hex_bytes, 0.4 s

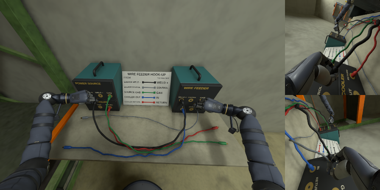R 357 479 419, -30 66 69, -90 -43 2, 6, tips 18 31 124, 17 59 125, 7 45 63, -10 43 56, -22 42 51. L -315 455 441, 37 76 54, -91 42 3, 9, tips 16 -29 124, 15 -61 125, 6 -45 62, -10 -43 56, -22 -41 51. Base. Head 0 42. Camera 636, 0 67 74, 100 0 0

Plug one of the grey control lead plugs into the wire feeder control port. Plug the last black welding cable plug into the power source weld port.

7638498D676186B759FFF8008008008008008008008008008008008008008008007337B08C07B689D7AEFFF800800800800800800800800800800800800800800800800800800800800
